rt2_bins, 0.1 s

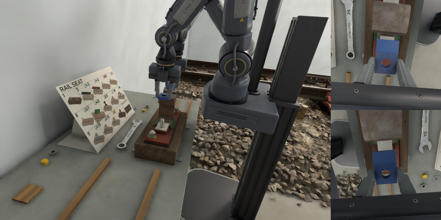R 317 121 250, 0 0 -100, 98 18 0, 40. L 288 290 252, 4 -15 -99, -98 -19 -1, 40. Base. Camera 24 951 514, 32 -85 -42, -92 -39 8

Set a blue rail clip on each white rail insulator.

0 128 128 128 128 128 128 255 128 128 127 128 128 127 186 128 128 128
